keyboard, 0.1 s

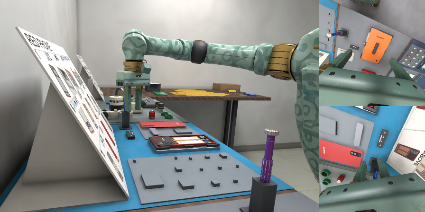R -82 141 747, 1 100 0, -70 0 -71, 32. L 231 -13 150, 0 100 0, 40 0 -91, 110. Base. Camera 221, 1 18 98, 100 -5 0

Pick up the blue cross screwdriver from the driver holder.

-
